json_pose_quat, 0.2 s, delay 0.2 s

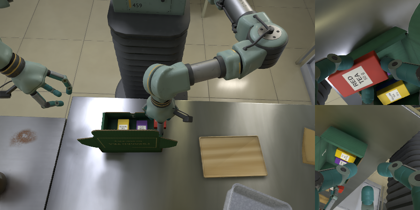R 475 -256 195, 0 42 -91, -100 0 0, 32, tips 0 -24 147, 21 12 147, -21 12 147. L 512 60 112, 3 1 -100, 100 3 3, 43, tips 0 28 145, 27 -14 146, -26 -15 146. Base. Camera 791 48 789, -45 0 -89, -4 100 2
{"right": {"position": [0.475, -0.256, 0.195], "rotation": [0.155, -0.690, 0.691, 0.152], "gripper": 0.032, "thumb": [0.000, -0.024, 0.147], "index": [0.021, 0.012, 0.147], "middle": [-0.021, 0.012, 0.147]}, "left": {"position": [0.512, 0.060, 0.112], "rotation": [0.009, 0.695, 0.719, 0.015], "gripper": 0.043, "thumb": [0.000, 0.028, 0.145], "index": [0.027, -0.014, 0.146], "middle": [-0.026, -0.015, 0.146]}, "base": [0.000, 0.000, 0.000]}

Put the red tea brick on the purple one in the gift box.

{"right": {"position": [0.475, -0.257, 0.195], "middle": [-0.020, 0.012, 0.147]}, "left": {"position": [0.522, -0.006, 0.084], "rotation": [0.020, 0.686, 0.727, 0.024], "gripper": 0.028, "thumb": [0.000, 0.020, 0.142], "index": [0.013, -0.008, 0.141], "middle": [-0.012, -0.009, 0.141]}}
